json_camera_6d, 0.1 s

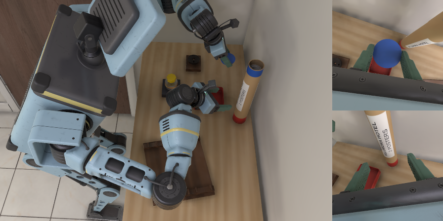R 203 -44 1236, 76 0 65, 44 74 -51, 79. L 232 -200 1274, 51 44 74, 5 84 -54, 54. Base. Camera 1199, 0 -57 -82
{"right": {"position": [0.203, -0.044, 1.236], "rotation": [0.482, -0.674, -0.560, 0.436, 0.739, -0.514], "gripper": 0.079}, "left": {"position": [0.232, -0.200, 1.274], "rotation": [0.861, -0.312, -0.403, 0.052, 0.841, -0.539], "gripper": 0.054}, "base": [0.000, 0.000, 0.000]}

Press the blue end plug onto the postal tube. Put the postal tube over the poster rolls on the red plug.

{"right": {"position": [0.192, -0.040, 1.232], "rotation": [0.484, -0.674, -0.558, 0.436, 0.739, -0.514], "gripper": 0.079}, "left": {"position": [0.234, -0.197, 1.217], "rotation": [0.858, -0.271, -0.437, -0.021, 0.831, -0.555], "gripper": 0.044}, "base": [0.000, 0.000, 0.000]}
